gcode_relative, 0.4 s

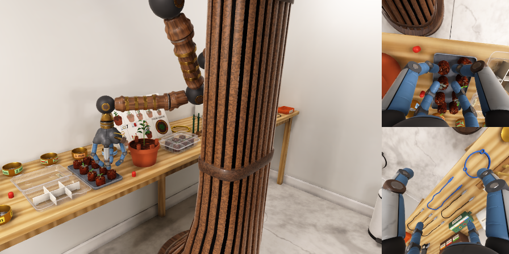R 280 -777 257, 1 0 -100, 100 -7 1, 195, tips 0 -110 179, 109 0 179, 0 109 179, -109 0 179. L 362 345 89, 0 0 -100, -77 64 0, 50, tips 0 35 179, 34 0 178, 0 -35 179, -35 0 179. Base. Camera -740 989 702, 64 -70 -33, -73 -68 3

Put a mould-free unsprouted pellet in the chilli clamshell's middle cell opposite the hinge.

T1 G91 G1 X-0.1 Y-0.3 Z-0.2
T2 G91 G1 X0.2 Y-5.4 Z-30.7 A0.0 B0.0 C0.0 S49.3
